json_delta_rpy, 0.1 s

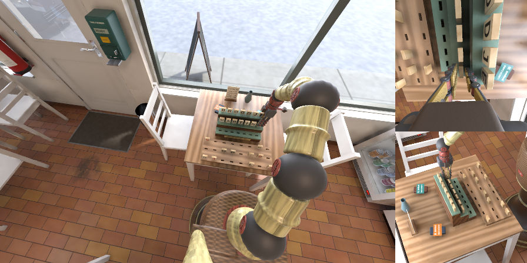R 699 -143 887, -1 1 -100, 100 0 -1, 20. Base. Camera 47 201 1757, 50 9 -86, 18 -98 0

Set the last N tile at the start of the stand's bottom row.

{"arm": {"position": {"x": -0.4, "y": 0.5, "z": 1.8}, "grip": 0.20}}
